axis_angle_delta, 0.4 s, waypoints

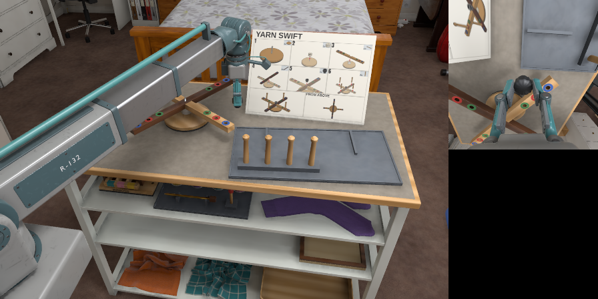R 770 -353 132, 0 0 -100, -98 -18 0, 34. Base. Camera -293 -534 778, 76 17 -62, 18 -98 -4

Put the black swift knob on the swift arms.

position: 3.5 15.0 1.9; rotation: 0.01 0.00 1.00 29.8; gripper: 0.0
